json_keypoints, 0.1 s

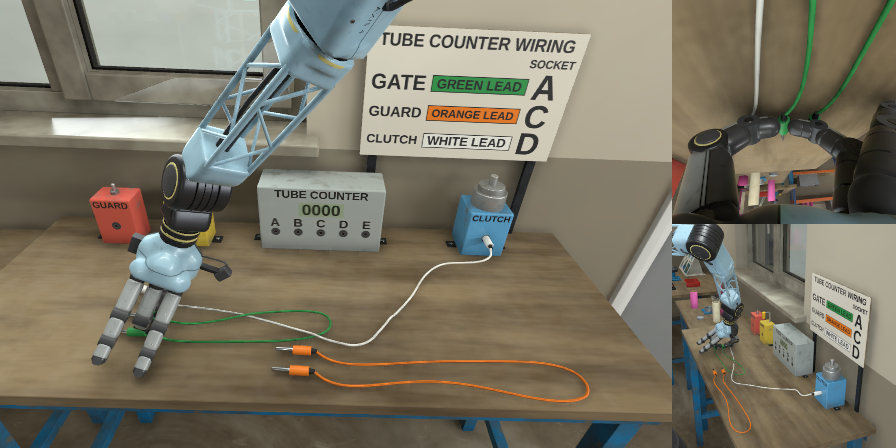R 420 339 809, -35 25 -90, -73 -67 10, 8, tips 0 -17 158, 30 121 160, 0 14 159, -30 121 161. Base. Camera 237 -231 1342, 65 53 -54, 65 -76 4
{"arm": {"points": [461.8, 309.1, 917.6, 430.3, 348.2, 807.7, 409.8, 329.3, 810.4], "thumb": [0.0, -16.9, 157.9], "index": [30.3, 121.2, 160.2], "middle": [0.0, 14.5, 159.5], "ring": [-30.3, 120.6, 160.6]}, "base": [0.0, 0.0, 0.000]}

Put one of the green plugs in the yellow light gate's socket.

{"arm": {"points": [461.3, 308.6, 919.0, 427.4, 345.6, 809.5, 412.8, 332.1, 811.3], "thumb": [0.0, -15.4, 156.4], "index": [30.3, 122.7, 158.6], "middle": [0.0, 7.8, 157.2], "ring": [-30.3, 122.2, 159.1]}}
